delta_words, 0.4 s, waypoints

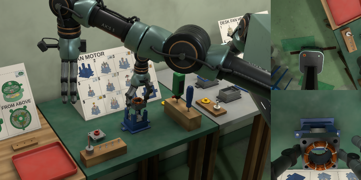R 28 829 1363, -2 100 0, -84 -2 -55, 64, tips 0 -29 147, 12 64 147, -12 40 148. L -170 492 900, -3 100 2, -4 -2 100, 126, tips 0 75 145, 12 -74 147, -12 -74 147. Base. Camera 964, 1 49 87, 100 -1 0

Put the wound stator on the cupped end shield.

R left 6 down 16 away 9 cw 1 close 15t500516496i500500500m500478497 L right 1 near 1 tipaway 0 B500500500
